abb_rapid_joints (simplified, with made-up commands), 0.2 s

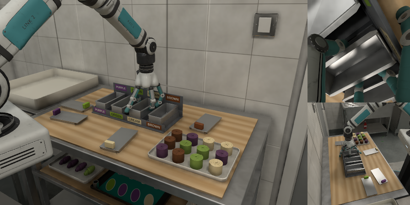R joints -8 44 87 0 49 85, 660 86 63, 1 -1 -100, 21 -98 1, 59, tips 0 -40 146, 89 -29 145, 21 30 146, -21 29 146, -104 -33 137. Torso joints 713. Base. Camera -31 -641 492, 65 65 -39, 70 -71 -2
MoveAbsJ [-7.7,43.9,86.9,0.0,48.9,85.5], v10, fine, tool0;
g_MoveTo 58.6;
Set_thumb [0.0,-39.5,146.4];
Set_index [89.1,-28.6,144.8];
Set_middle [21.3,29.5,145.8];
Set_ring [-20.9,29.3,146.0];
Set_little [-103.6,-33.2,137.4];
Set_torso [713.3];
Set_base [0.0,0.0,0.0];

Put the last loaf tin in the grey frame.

MoveAbsJ [-7.6,43.7,87.7,0.2,47.7,85.4], v20, fine, tool0;
g_MoveTo 43.5;
Set_thumb [0.0,-31.5,143.9];
Set_index [89.4,-29.0,144.6];
Set_middle [22.8,23.5,144.4];
Set_ring [-20.4,22.8,144.0];
Set_little [-102.6,-33.2,138.4];
Set_base [0.0,0.2,0.0];
